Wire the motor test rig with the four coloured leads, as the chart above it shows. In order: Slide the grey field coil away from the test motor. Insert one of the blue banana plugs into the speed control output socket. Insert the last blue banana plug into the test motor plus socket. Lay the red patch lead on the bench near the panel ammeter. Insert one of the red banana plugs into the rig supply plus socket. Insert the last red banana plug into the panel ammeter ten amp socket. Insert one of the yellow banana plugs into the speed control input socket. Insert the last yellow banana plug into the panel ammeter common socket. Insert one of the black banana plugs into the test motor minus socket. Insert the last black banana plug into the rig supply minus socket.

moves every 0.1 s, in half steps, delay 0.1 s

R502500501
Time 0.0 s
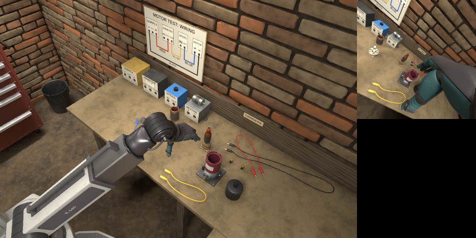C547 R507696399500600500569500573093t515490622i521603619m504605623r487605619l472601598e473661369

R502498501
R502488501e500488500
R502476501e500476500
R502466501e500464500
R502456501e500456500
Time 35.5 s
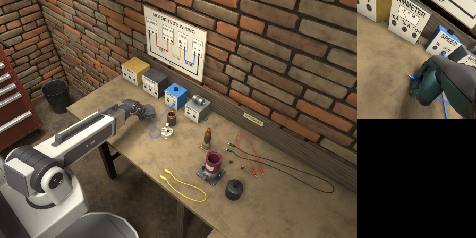C547 R461777508488599512572501569000t518535604i519558604m506536586r492531577l482532570e439721459

R525436488497530505500t500503498i501496498m500498496r500499496l502500496
R541432482494544508500t500502499m500498496r500499496l501499496
R557432474495556511500t500502499m500499496r500499496l501499496
R569436467494566513500t500503498i501495498m500499496r500499496l501500497
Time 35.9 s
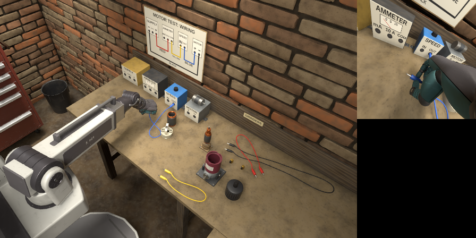C547 R465764506486598512585505552000t518536604i519558604m506534580r492530573l483531564e440709460

R577442463495572514500t500504497i501494497m500499496r500499496l501500497
R582454462497574515500t500505497m500499496r500499496
R587470458499574516500i501493496m500499496r500499496l500500497
R587488458499574516500t501506496i501492495m500500496r500500496
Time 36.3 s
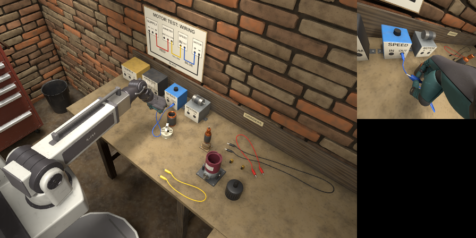C547 R480752499484597518599516505000t518537604i519558604m507532576r492528569l484530560e449698463

R588504461503570514500
R587518470504566512500m500500497r500500497
R572524484503554509500r500500497l500500499
R557526498503542507500
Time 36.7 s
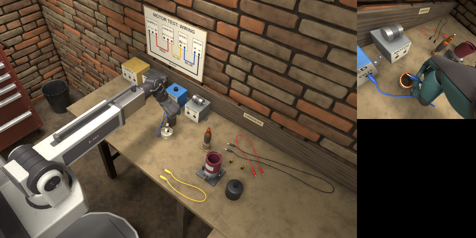C547 R498752492484595528586527456000t518537604i519557604m507532572r492528566l483531557e466696466

R537522506502526504500
R522516510501514503500i501494496r500501498
Rt500505497i501494497
R503502502500502500500t500502498i501496498r499501499l501500501
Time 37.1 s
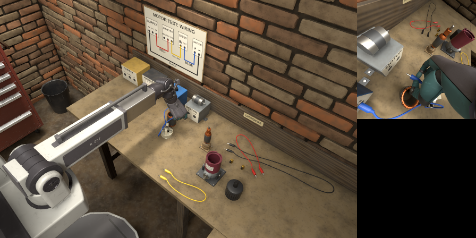C547 R507756492487594533573531439000t518537604i519557604m507532570r492528564l483531556e475699470

Ri501497498m500501502r499501500l501500503
Rm500501503r499501502l501500504
R502500501m500501504
Rr500500501
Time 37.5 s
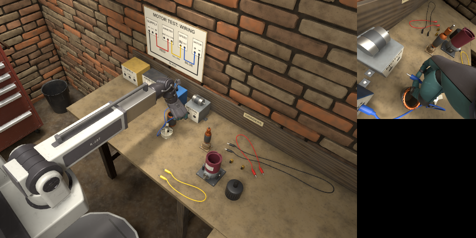C547 R507756493488594533573531439000t518537604i519559604m507533572r492529565l483531558e476700471

hold
R500500500
hold
hold
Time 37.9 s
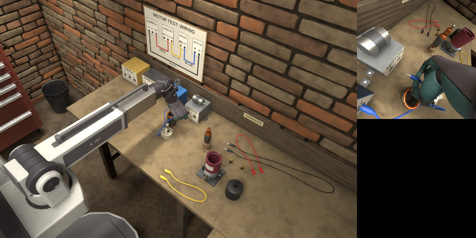C547 R507756493488594533573531439000t518537603i519559604m507533574r492529567l483530559e476700471

hold
R510504510499500502500
R520508521498502503500
R527518528495502504500
R527528531494502505500
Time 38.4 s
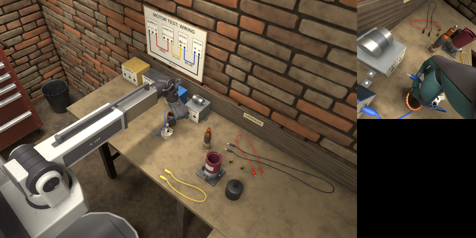C547 R509757495487594532572531438000t518537603i519559604m507533574r492529567l483530559e478700474

R522542525
R514550515
R510540510
R507524507t499502498i500495498l501501502
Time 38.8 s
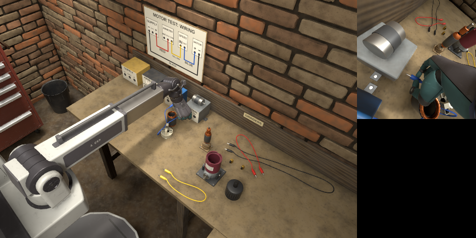C547 R513765500485594530571531437000t518537603i519559604m507533574r492529567l483530559e483707480

R505510503
Rl501500501
hold
hold
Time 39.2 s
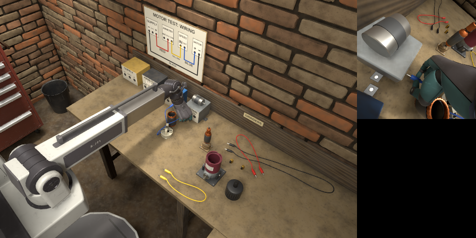C547 R514769501485594530571531437000t518537603i519559604m507533574r492529567l483531560e484710481

hold
R503498502506502495500
R505494503511506491500
R507496505508504491500
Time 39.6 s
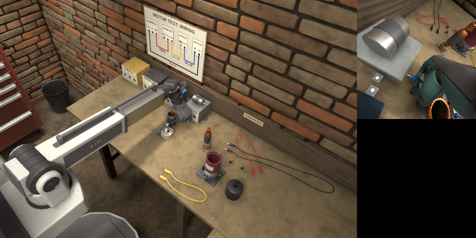C547 R514768502488594532571531437000t517537603i519559605m507533574r492529567l483531560e484710481

R509498508
R509500511
R509500511
Rt501503498i501495497m500500499r499500498l501500500
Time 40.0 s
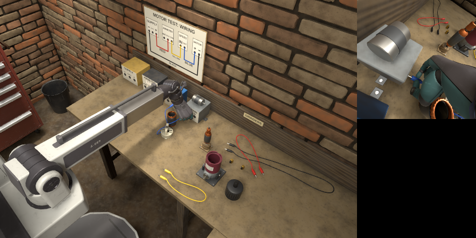C547 R516768503491593535571531437000t517537603i519558604m507533574r492529567l483531560e483710481

Ri501495497m500499498r499500497l500500499
Rt501501499i501496498
Rm500499500r500500499l501501501
Rm500500501
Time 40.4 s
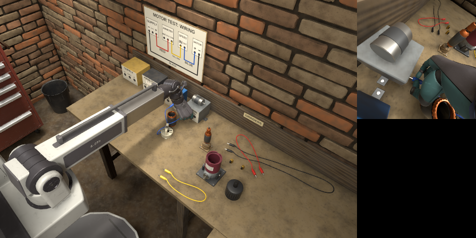C547 R516768504491593535571531437000t517537603i519558604m507532573r492529566l482530558e484710482

Rm500501502l501500502
hold
R500500500
R499500497
R501500496500504500500
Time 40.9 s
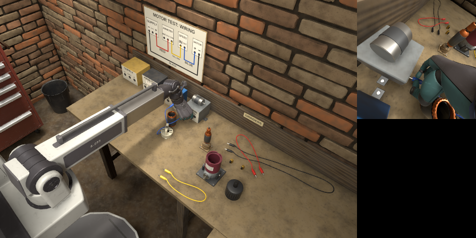C547 R516768504491593535571531437000t518537603i519558604m507533575r492529567l483530560e483710482

R503500495500506500500
R505500496500506500500
hold
R501498498500504500500
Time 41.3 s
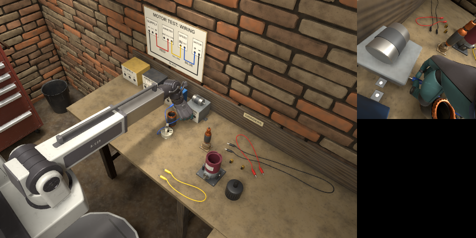C547 R516768503492593535569531434000t518537603i519558604m507533575r492529567l483530560e484710481

R501498498
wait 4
R501500498
hold
hold
hold
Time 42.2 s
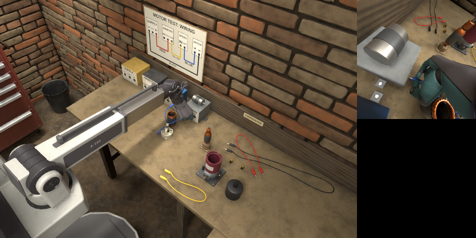C547 R516768503493593535568531433000t518537603i519558604m507533575r492529567l483530560e484710481

R500500500504500498500
R500500500509502494500
hold
R503500499
R505500503t500503498r499500500l501501502
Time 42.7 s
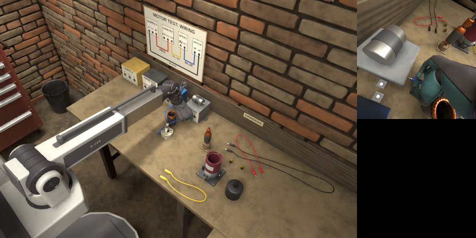C547 R516768503496592539568531434000t518537603i519557604m507533575r492529567l483530560e482710480

R507500505
R507500505
R507500505t500502500i500496498r500500499l501500501
R504502505t500502500i500496498r500500498l501500500
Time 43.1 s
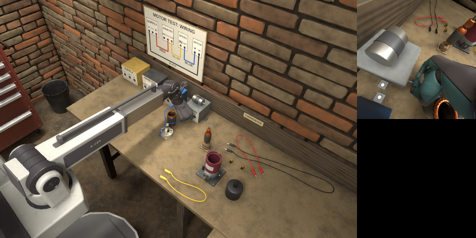C547 R517768504496592539568531434000t518540602i520555603m507533575r492529568l482531561e483710480

R504502505t500503500i501496498m500500498r500500497l501500499
Rt500504499i501496498m500499497r500500496l501500498
R502500501t500505498i501495497m500499497r500500496l501500498
Rt501506498i501495497m500500497l500500499
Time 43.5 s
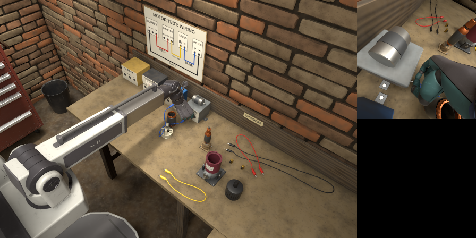C547 R518768505496592539568531434000t518541602i520552602m507533573r492529566l483531559e484710481

Rt500503498i500498498m500500501r499500500l500500501
Rt500496501i499506501m500501508r499500507l501499505
Rt499489502i497513503m500504510l501500508
Rt499488502i498514503m499504513r500502511l500502511
